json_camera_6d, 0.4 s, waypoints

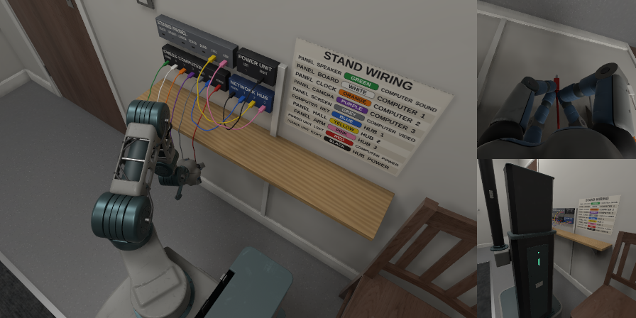R -181 48 1347, 19 -4 98, -48 -87 5, 9, tips 0 -13 157, 21 0 125, 0 14 160, -15 0 160. Base. Camera 1693, 0 -61 -80
{"arm": {"position": [-0.181, 0.048, 1.347], "rotation": [-0.857, 0.482, 0.183, -0.481, -0.875, 0.054], "gripper": 0.009, "thumb": [0.000, -0.013, 0.157], "index": [0.021, 0.000, 0.125], "middle": [0.000, 0.014, 0.160], "ring": [-0.015, 0.000, 0.160]}, "base": [0.000, 0.000, 0.000]}

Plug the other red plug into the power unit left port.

{"arm": {"position": [-0.206, -0.001, 1.215], "rotation": [-0.906, 0.127, 0.404, -0.140, -0.990, -0.002], "gripper": 0.000, "thumb": [0.000, -0.013, 0.157], "index": [0.021, 0.000, 0.125], "middle": [0.000, 0.007, 0.157], "ring": [-0.007, 0.000, 0.157]}, "base": [0.000, 0.000, 0.000]}
